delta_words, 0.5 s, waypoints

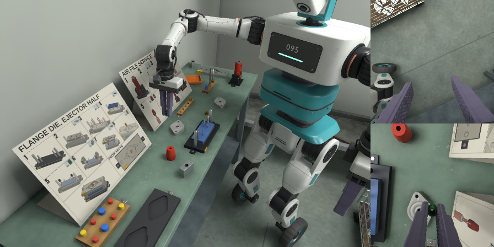R -81 592 883, -1 100 0, -90 -1 43, 14. L 398 528 390, 0 100 0, -67 0 -74, 67. Base. Camera 706, 0 59 80, 100 1 0

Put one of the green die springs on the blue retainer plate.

R right 167 up 22 away 24 tipright 1 close 14 L right 0 tipaway 0 B500500500
